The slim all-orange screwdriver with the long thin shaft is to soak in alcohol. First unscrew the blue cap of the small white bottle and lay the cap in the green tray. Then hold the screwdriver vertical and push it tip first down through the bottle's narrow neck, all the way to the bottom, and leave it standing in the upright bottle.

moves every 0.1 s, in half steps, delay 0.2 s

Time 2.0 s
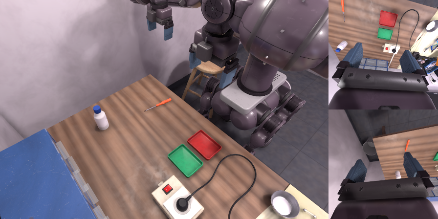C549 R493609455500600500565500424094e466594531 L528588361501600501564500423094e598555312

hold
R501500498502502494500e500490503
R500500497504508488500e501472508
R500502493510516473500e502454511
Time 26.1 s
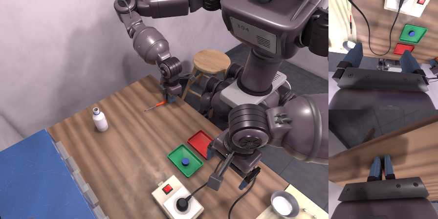C549 R504670417500600501551500414010e457595484 L538627312500600500436500577094e624568305

R481454488490476510500
R467444478484458518500
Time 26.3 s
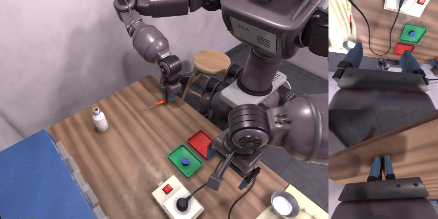C549 R503666416498600498556499417010e457593485 L538627312500600500436500577094e624568305

R456442469480444527500e496450515
R445442464478432536500e498450519
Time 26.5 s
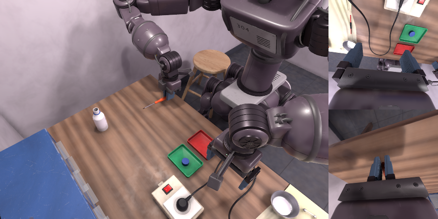C549 R500661415494600493565498424010e456589486 L538627312500600500436500577094e624568305

R440442460479426542500e499454522
R434442461482426547500e499458524 Le499494502
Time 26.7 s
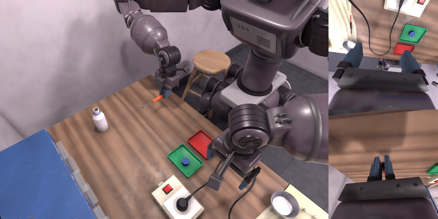C549 R495655411485597482581502441010e456584488 L538627312500600500436500577094e624568305

R436444462487430550500e500462523
R436442465492434554500e503462520
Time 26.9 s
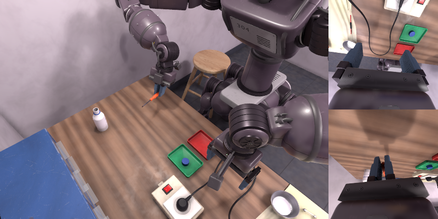C549 R488650407476593471592512464010e456579490 L538627312500600500436500577094e624567305

R438442466495436556500
R438444466500438560500
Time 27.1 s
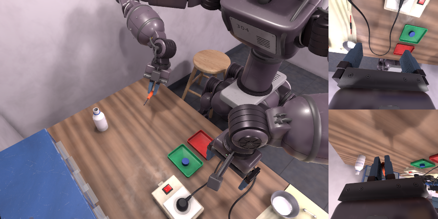C549 R482644403467586461594529485010e456575492 L538627312500600500436500577094e624567305

R437446468503440562500
R438444469507444568500
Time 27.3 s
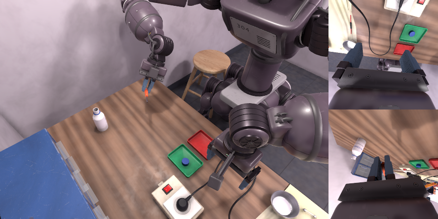C549 R475638400460578452587548506010e457572494 L538627312500600500436500577094e624567305

R439442472510446570500e506470509
R440446473513450572500e505470506
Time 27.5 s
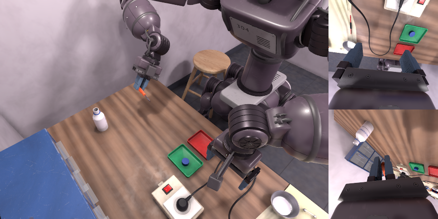C549 R469632396453569445571566523010e457570496 L538627312500600500436500577094e624567305

R440448473515454574500
R444450475519458574500
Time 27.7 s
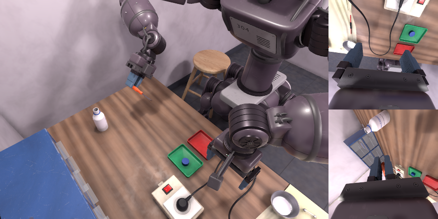C549 R462627394447559439546580537010e458566497 L538627312500600500436500577094e624567305

R444452475521462576500
R448456476523466577500
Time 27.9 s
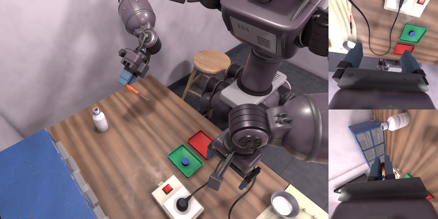C549 R457622391443549434518586548010e458565497 L538627312500600500436500577094e624567305

R450460477525468576500e503482492
R451462478527472578500e503480490
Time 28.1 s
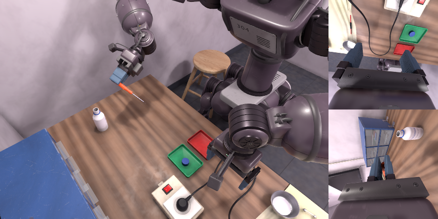C549 R451617388440538430488583555010e458564497 L538627312500600500436500577094e624567305

R453462480527476578500e504482485
R456468479529480579500
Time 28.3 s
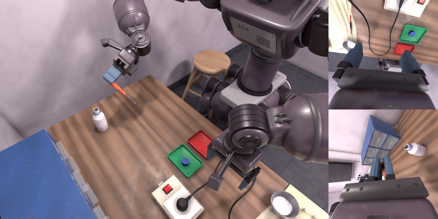C549 R446613386439528426461570560010e459561496 L538627312500600500436500577094e624567305

R456472479529482579500
R460478480528486573500
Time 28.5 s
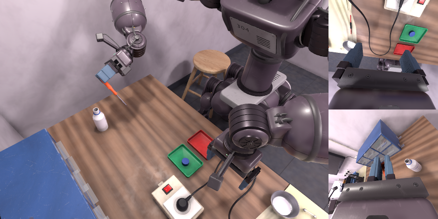C549 R441610384438518424439550562010e459560494 L538627312500600500436500577094e624567305

R465482484525490564500
R477486488518494546500e501494486
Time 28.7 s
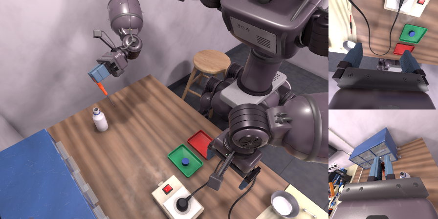C549 R437608382438510422426525562010e459560493 L538627312500600500436500577094e624567306

R488492493511496528500e501492488
R494496498505498514500
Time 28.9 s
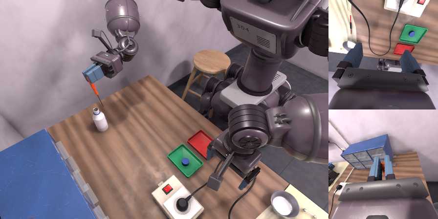C549 R434606380439504421421507561010e459559491 L538627312500600500436500577094e624567305

R496500499502500507500
hold
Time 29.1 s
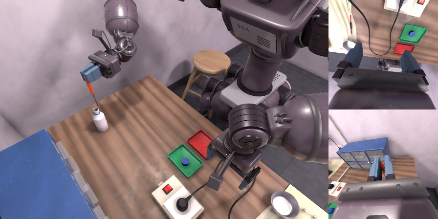C549 R434606380440502420420501560010e459559490 L538627312500600500436500577094e624567305

hold
hold
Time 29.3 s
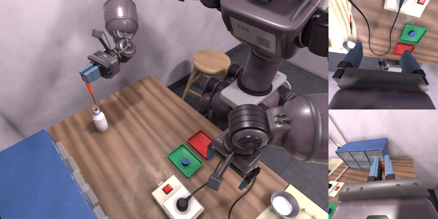C549 R433606380440502420420499560010e459559490 L538627312500600500436500577094e624567305

hold
R498504496
R498510493
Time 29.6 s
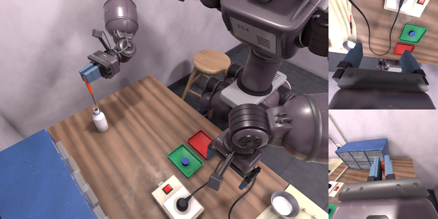C549 R433606380439502420420500561010e459559490 L538627312500600500436500577094e624567305

R496526492
R494542491
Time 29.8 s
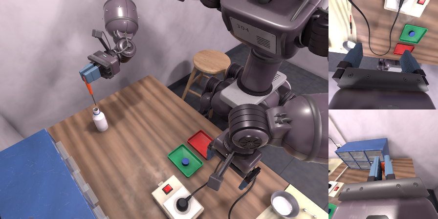C549 R433606380439502420420500561010e459559489 L538627312500600500436500577094e624567305

R495558494
R497566498e495534474
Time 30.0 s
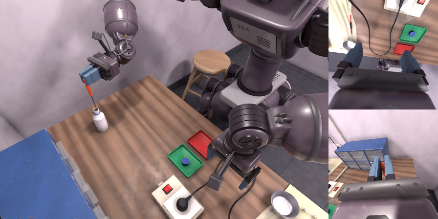C549 R433609379440502420420500560010e458562488 L538627312500600500436500577094e624567305

R500572500
R500572500
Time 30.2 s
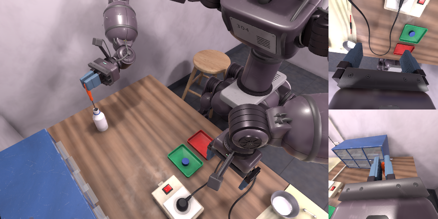C549 R432615378439502420420500561010e457565485 L538627312500600500436500577094e624567305

R500574500
R498566499
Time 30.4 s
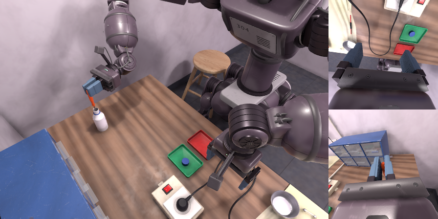C549 R432623378440502420420500561010e457569483 L538627312500600500436500577094e624567305

R500552500e500528480
R502536501
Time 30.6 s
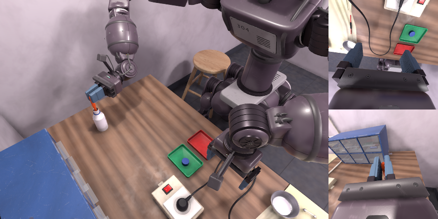C549 R432630378439502420420500561010e457574481 L538627312500600500436500577094e624567305

R500522500
R500516500
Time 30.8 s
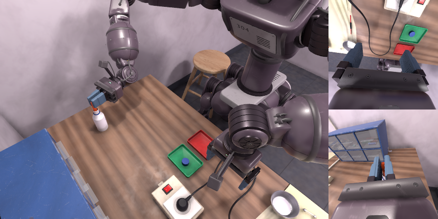C549 R432635378440502420420500560010e457576479 L538627312500600500436500577094e624567306

hold
hold
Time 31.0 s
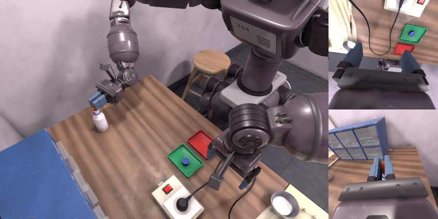C549 R432637378439501420420500561010e457577478 L538627312500600500436500577094e624567306

hold
hold
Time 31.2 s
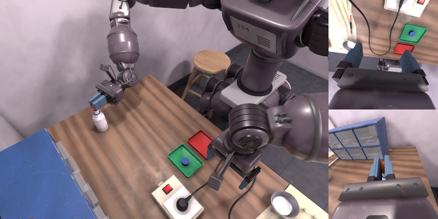C549 R432637378439501421421499561010e457577478 L538627312500600500436500577094e624567306

R500502500500500500500
hold
hold
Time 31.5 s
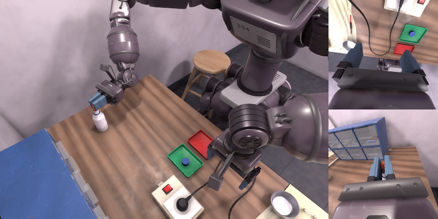C549 R432637378439501421421499561010e457577478 L538627312500600500436500577094e624567306

hold
R500500500
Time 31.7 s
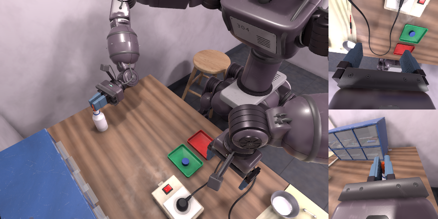C549 R432637378439501421421499561010e457577478 L538627312500600500436500577094e624567305

hold
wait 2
R500500500500500500517
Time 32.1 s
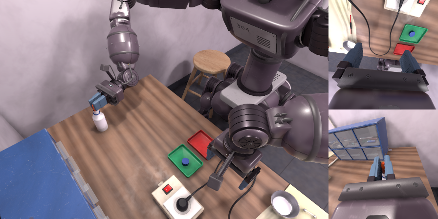C549 R432637378439501421421499561010e457577478 L538627312500600500436500577094e624567305

hold
hold
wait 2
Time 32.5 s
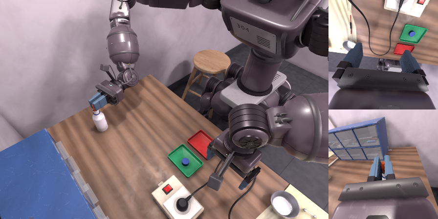C549 R432637378439501421421500561015e457577479 L538627312500600500436500577094e624567306

hold
R500502500500500500518
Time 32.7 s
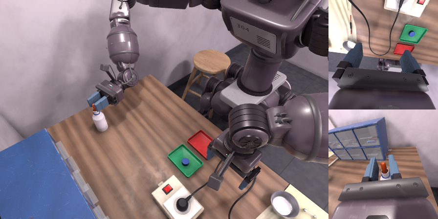C549 R432637378439501421421499561027e457577478 L538627312500600500436500577094e624567306

R505502506501500498500
R516500519501500498533
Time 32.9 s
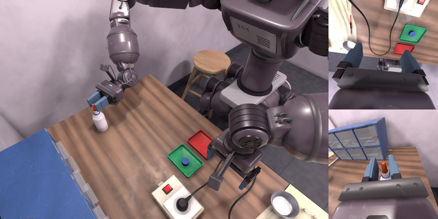C549 R432637378439501421421499561035e457577478 L538627312500600500436500577094e624567306

R532490541
R545476564500500500529
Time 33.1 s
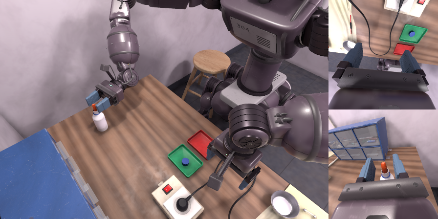C549 R433637379439502421421500561053e457577480 L538627312500600500436500577094e624567306

R557462580e501464573
R564452585500500500505e506460582
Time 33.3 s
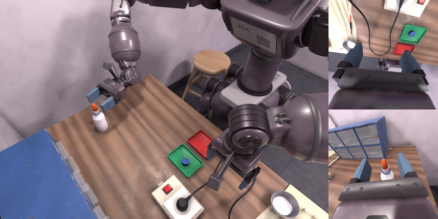C549 R437636384439502421421500561081e456575486 L538627312500600500436500577094e624567306

R558456573e508468573
R541466556e508478556
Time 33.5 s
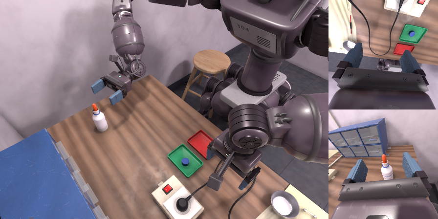C549 R443631392439502421421500561093e457571494 L538627312500600500436500577094e624567305

R523484532
hold
